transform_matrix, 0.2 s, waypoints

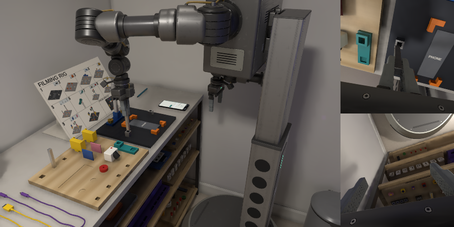R 226 -222 26, 0 0 -100, 0 100 0, 110. L 464 237 133, -11 9 -99, 10 -99 -10, 11. Base. Camera -258 1043 703, 46 -75 -48, -86 -51 -2
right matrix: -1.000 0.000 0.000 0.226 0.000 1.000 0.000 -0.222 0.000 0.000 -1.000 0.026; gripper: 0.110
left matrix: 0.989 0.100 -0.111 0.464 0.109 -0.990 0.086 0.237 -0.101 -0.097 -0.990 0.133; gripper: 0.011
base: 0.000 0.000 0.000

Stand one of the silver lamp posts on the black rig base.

left matrix: 0.989 0.100 -0.112 0.465 0.110 -0.990 0.086 0.237 -0.102 -0.097 -0.990 0.130; gripper: 0.000
